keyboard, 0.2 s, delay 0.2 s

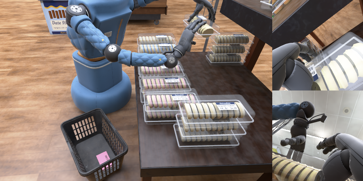R 323 343 927, 80 1 61, 1 -100 0, 96, tips 17 -13 122, 29 106 123, 6 107 124, -18 107 121. L 378 315 1040, 0 100 0, -99 0 -12, 96, tips 17 28 115, 30 -111 120, 6 -111 121, -18 -111 119. Camera 1144, 0 62 78, 100 0 0

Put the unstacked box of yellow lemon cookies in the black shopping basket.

R> d9 w7 L> index 0 -1 0
